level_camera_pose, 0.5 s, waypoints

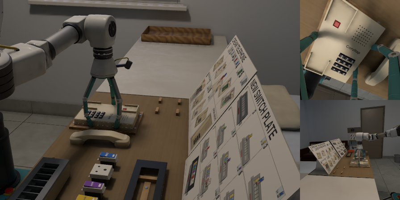R -132 485 978, 3 100 -2, -14 -1 -99, 128, tips 0 -94 198, 40 43 204, -40 43 204. Camera 1295, 1 40 92, 100 -2 0
R467621495503600498486499401128t500500500i500500500m500500500

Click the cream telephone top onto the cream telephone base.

R467626494502600497485498401111t500555506i471463496m529463497
